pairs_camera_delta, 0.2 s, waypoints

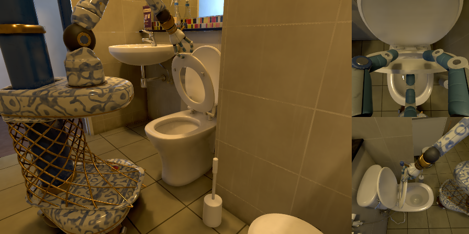R 59 -383 1248, 50 56 66, 27 62 -74, 50, tips 0 -32 147, 27 17 146, -29 17 147. Camera 940, -1 -93 -36

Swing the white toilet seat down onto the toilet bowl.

position x=-59 y=+64 z=+4 rotation rx=-4.1 ry=+2.6 rz=+7.0 grip=+11 thumb thumb_x=+0 thumb_y=-7 thumb_z=+0 index index_x=+7 index_y=+2 index_z=+1 middle middle_x=-6 middle_y=+3 middle_z=+0
